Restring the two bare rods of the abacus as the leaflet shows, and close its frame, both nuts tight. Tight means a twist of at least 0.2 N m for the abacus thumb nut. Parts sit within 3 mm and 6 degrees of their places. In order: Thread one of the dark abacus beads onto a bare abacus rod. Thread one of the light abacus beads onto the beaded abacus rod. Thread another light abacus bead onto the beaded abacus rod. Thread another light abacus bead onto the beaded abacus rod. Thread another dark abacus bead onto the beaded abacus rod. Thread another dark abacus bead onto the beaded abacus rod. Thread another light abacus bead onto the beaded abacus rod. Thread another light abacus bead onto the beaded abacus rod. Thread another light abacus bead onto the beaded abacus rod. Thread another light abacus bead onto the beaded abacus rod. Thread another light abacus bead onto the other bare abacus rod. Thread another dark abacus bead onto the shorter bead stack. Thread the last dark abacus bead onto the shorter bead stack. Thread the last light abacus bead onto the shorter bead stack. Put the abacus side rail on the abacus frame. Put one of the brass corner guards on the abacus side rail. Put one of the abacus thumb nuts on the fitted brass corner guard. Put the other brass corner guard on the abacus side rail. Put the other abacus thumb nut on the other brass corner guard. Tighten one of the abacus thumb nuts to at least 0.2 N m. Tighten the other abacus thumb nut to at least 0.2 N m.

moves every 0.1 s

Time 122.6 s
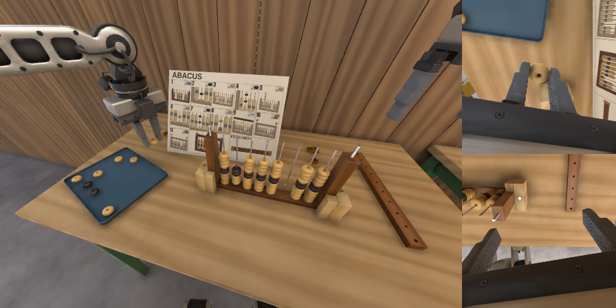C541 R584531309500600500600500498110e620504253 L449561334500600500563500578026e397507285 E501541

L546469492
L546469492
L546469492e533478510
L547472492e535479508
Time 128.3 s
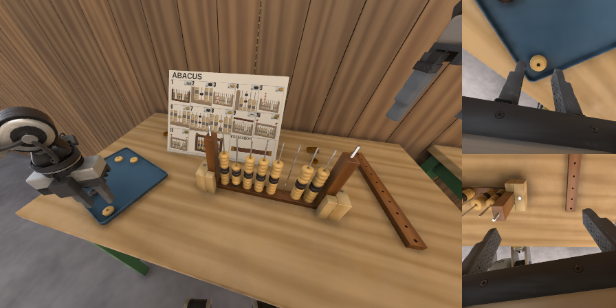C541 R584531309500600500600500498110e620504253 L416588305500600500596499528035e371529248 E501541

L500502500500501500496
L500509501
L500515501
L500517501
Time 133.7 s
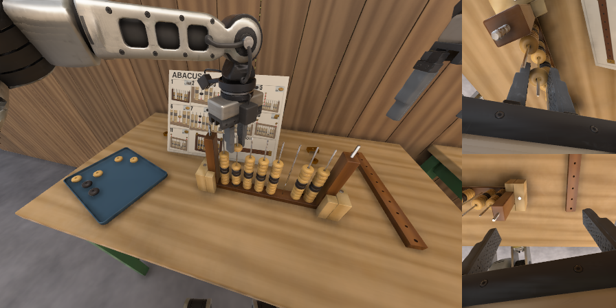C541 R584531309500600500600500498110e620504253 L503560326500600500577500564024e436502300 E501541

L500500500500500500512
hold
hold
L500497500
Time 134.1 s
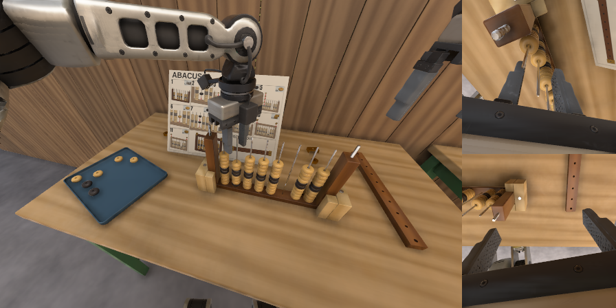C541 R584531309500600500600500498110e620504253 L503560326500600500577500564036e436502300 E501541

L500485500e502491496
L499471500e502485493
L494461501
L485459504
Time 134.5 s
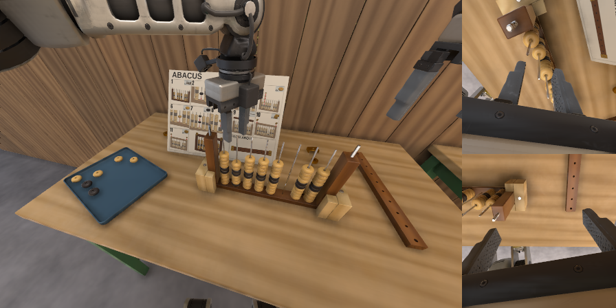C541 R584531309500600500600500498110e620504253 L502550326500600500577500564036e435497297 E501541

L469471509
L455487512
L449498514
L449504514e464506491
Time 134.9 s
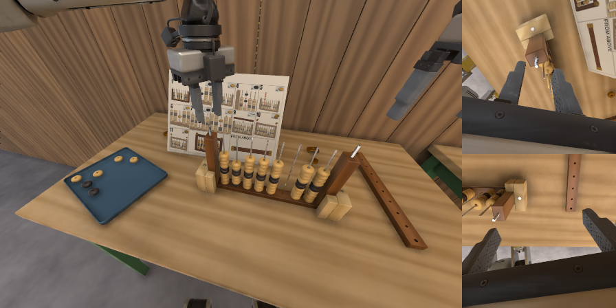C541 R584531309500600500600500498110e621504253 L485542330501600500577500564036e423496294 E501541

L450512514500499501500e466508491
L451518513e467512491
L452523513e469516491
L453523513e472516491
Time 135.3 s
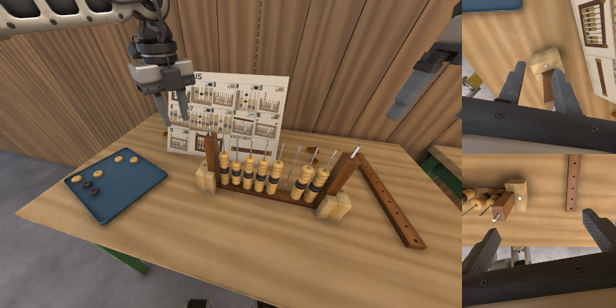C541 R584531309500600500600500498110e621504253 L464549336500600500576500565036e409501290 E501541

L454523513e474516490
L454523513e476517490
L453524512e478516489
L453523513e481514489
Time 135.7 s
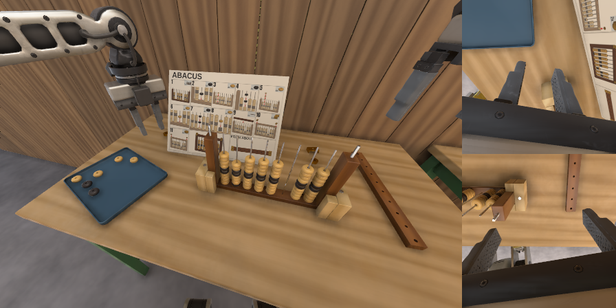C541 R584531309500600500600500498110e621504253 L443559342500600500576500565036e398508286 E501541

L453523513e484514491
L453523513e486514492
L453524512500499500500e488513493
L454523513
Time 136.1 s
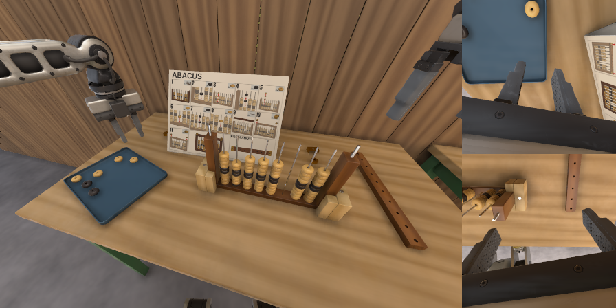C541 R584531309500600500600500498110e620504253 L423569347500600500576500565036e392514282 E501541

L454523513
L454523513
L455524512
L460525511
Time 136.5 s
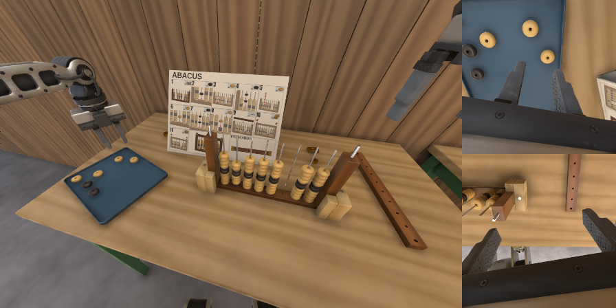C541 R584531309500600500600500498110e620504253 L403579353500600500576500566036e390520282 E501541

L473525507
L487522504
L496513502
hold
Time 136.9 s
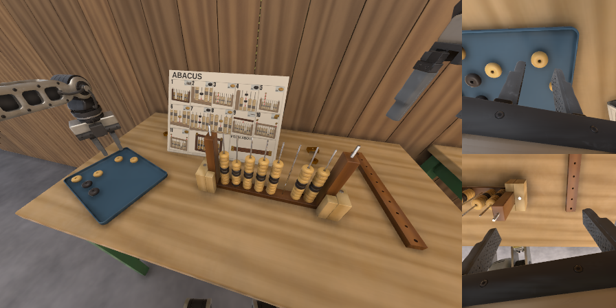C541 R584531309500600500600500498110e620504253 L395588355500600500576500565036e391525284 E501541

L500500500
hold
L500502500
L500508500
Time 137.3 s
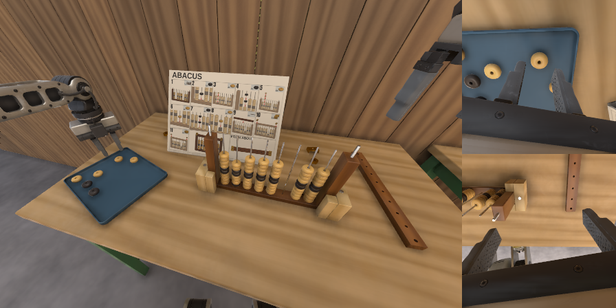C541 R584531309500600500600500498110e620504253 L395589355500600500576500566036e391525284 E501541

L500516500
L500517501
L500515500501499500500
L501513500
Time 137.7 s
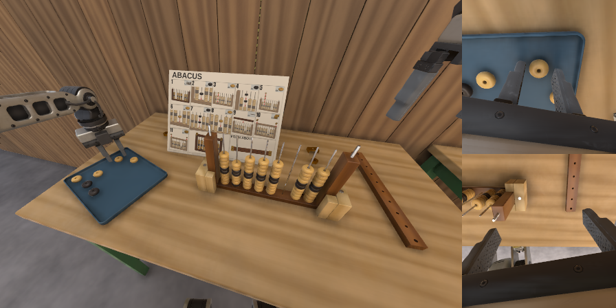C541 R584531309500600500600500498110e620504253 L395596355500600501575500566036e391528284 E501541

L500512500500500500500
L500507500
L500502500
hold
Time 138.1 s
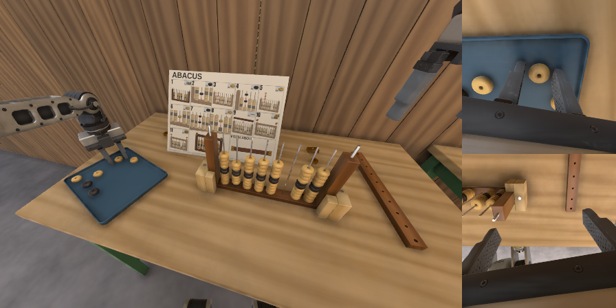C541 R584531309500600500600500498110e620504253 L395598355500600500575500566036e391529284 E501541

L500500500500500500481
hold
hold
hold
L501497500
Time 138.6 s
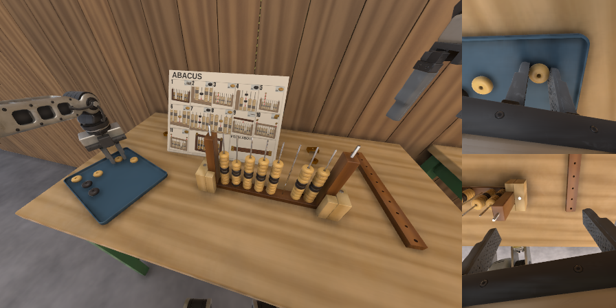C541 R584531309500600500600500498110e620504253 L395598355500600500575500566026e391529284 E501541

L503485499
L509473498
L523468494e497482494
L536469490e498481495
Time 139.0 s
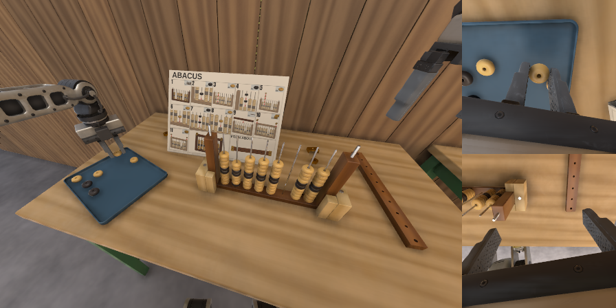C541 R584531309500600500600500498110e621504253 L400589354500600501575500566026e390524283 E501541

L544471487e500483497
L546472487
L546473487
L546473487
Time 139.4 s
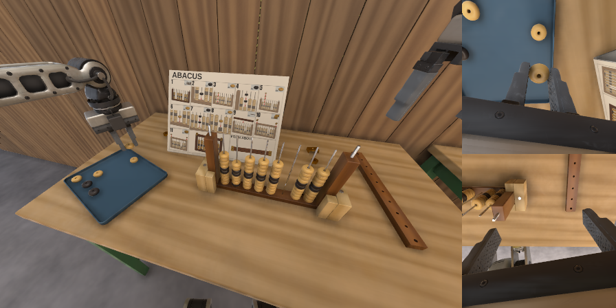C541 R584531309500600500600500498110e620504253 L420577348500600501575500566026e391518282 E501541

L547473487
L547473487
L547472487500501500500e516482509
L546473487e518481509
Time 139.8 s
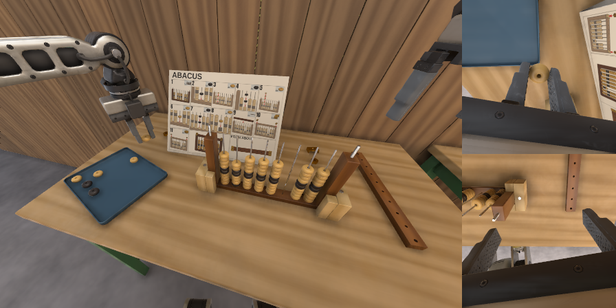C541 R584531309500600500600500498110e620504253 L440565343499600501575500566026e396511285 E501541

L546473487e521482510
L547473487e523483510
L547473487e525483510
L546473487e527483510
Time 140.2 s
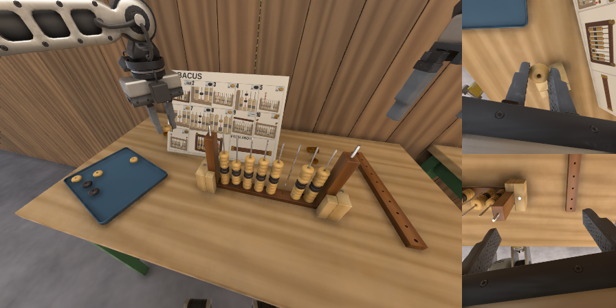C541 R584531309500600500600500498110e620504253 L457554337499600501576500565026e406503289 E501541

L546474488e530483509
L547475488e533483508
L549482486e535486508
L551489486e536489508
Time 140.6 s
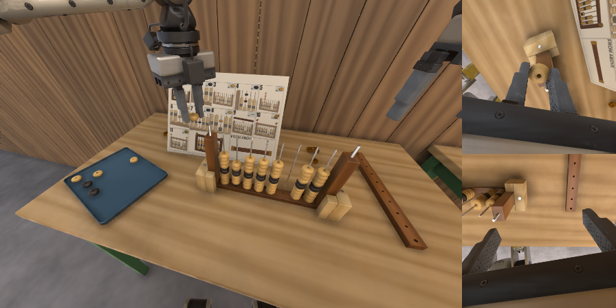C541 R584531309500600500600500498110e620504253 L480543331499600501576500565026e420496293 E501541

L551498486e537493508
L549503487e536496507
L539507489
L526509492
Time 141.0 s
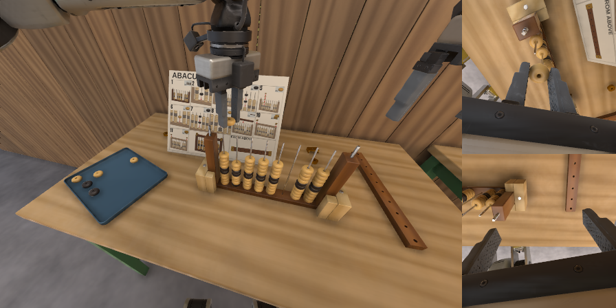C541 R584532309500600500600500498110e620504253 L501544325499600500576500565026e435494296 E501541

L512506497
L504502499
L500500500
hold
L500501500
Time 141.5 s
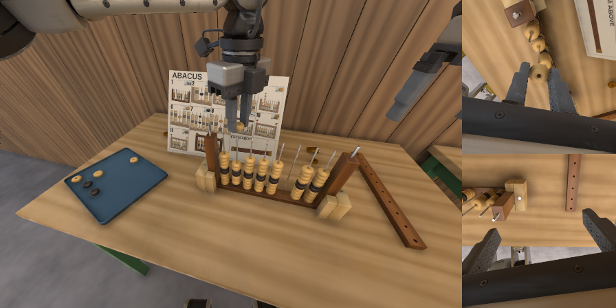C541 R584532309500600500600500498110e621504253 L504545324500600501576500565026e438495297 E501541

L500508500
L500515500
L500517500
L500516500
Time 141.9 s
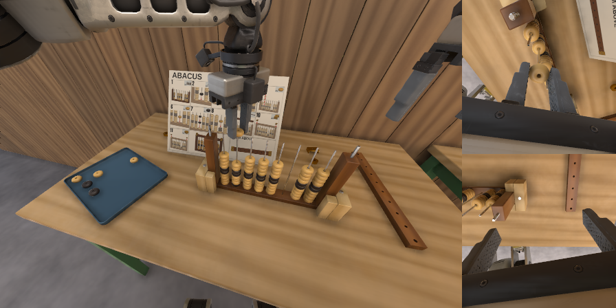C541 R584532309500600500600500498110e621504253 L504550324500600500576500565026e437497298 E501541

L500516500
L500518500
L500520500
L500519500
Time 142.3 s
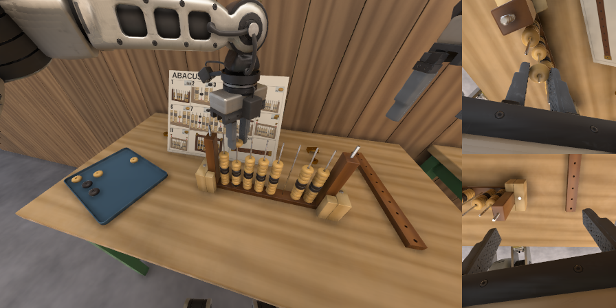C541 R584532309500600500600500498110e621504253 L504558324500600501576500565026e437500299 E501541

L500511500
hold
hold
L500500500500501500514
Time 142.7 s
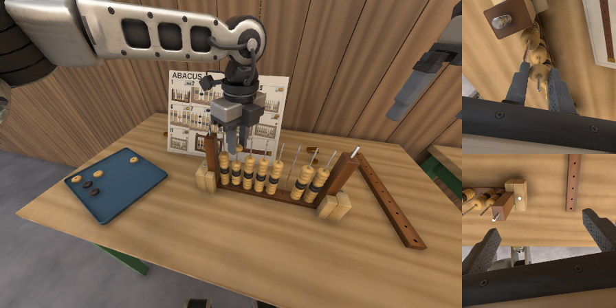C541 R584532309500600500600500498110e621504253 L504561324500600500576500565026e436502300 E501541

L500500500500501500510
hold
hold
L500497500
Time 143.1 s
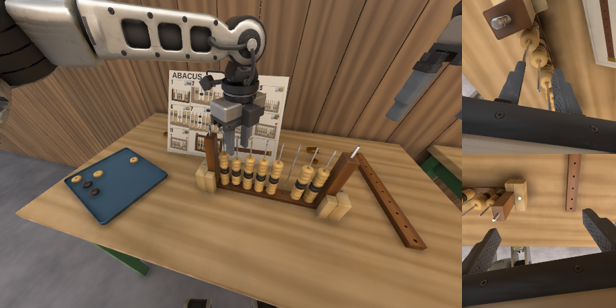C541 R584532309500600500600500498110e621504253 L504561324500600500576500565036e436502300 E501541

L500485500
L499471500500499500500e501486493
L492461502500496500500e497482490
L483459505500492500500e491483489
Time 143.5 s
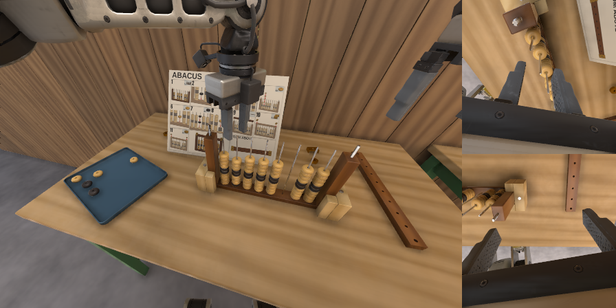C541 R584531309500600500600500498110e620504253 L502547325500600501574500568036e436496297 E501541

L472471509500487500500e481489490
L463486512500483500500e474495492
L459496513500482500500e471499493
L459501513500481500500e471502492
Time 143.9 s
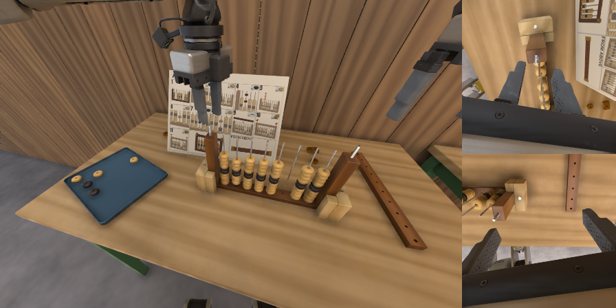C541 R584531309500600500600500498110e621504253 L486542330500600501555499584036e426494294 E501541

L459508513500481500500e472505493
L459514513500481500500e472508493
L459520513500482500500e473510493
L459524513500482500500
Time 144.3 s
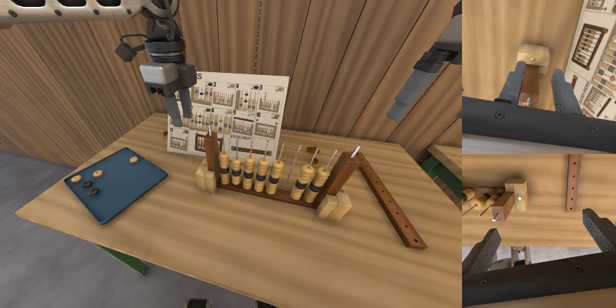C541 R584531309500600500600500498110e620504253 L468548336500600501529499596036e414497290 E501541

L459524513500481500500
L459524513500481500500
L459524512500481500500
L459525513500481501500
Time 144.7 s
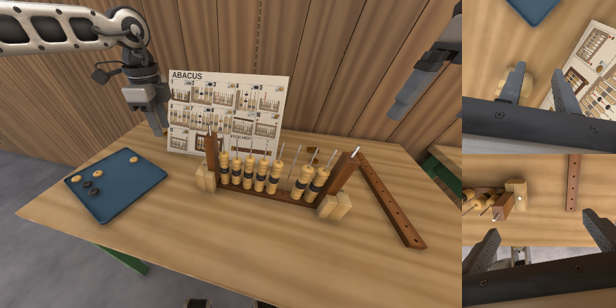C541 R584531309500600500600500498110e620504253 L451559341500600500501500600036e403503287 E501541

L459524513500482501500
L459524513500482500500e486510494
L459524513500481500500
L459524512500481500500
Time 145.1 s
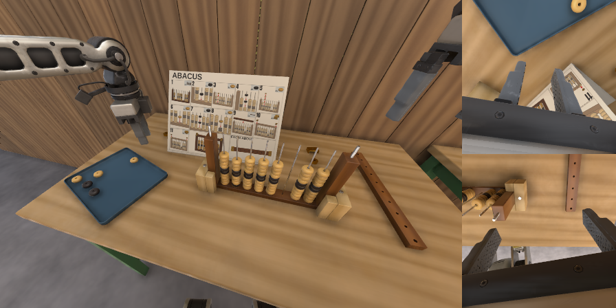C541 R584531309500600500600500498110e621504253 L433570347500600500473500596036e397508285 E501541

L459525513500482500500
L459525513500482500500
L460525512500482500500
L463526511501483501500
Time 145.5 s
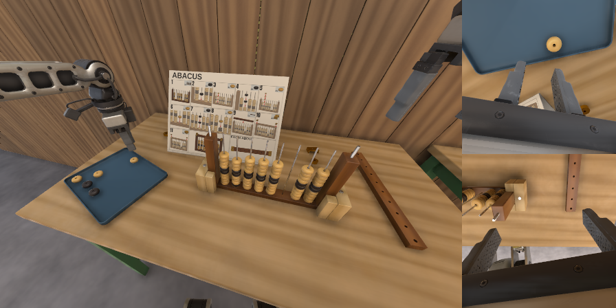C541 R584532309500600500600500498110e621504253 L415581352500600500448501585036e394515284 E501541

L475526508501489501500
L488524504500494500500
L496514502
hold
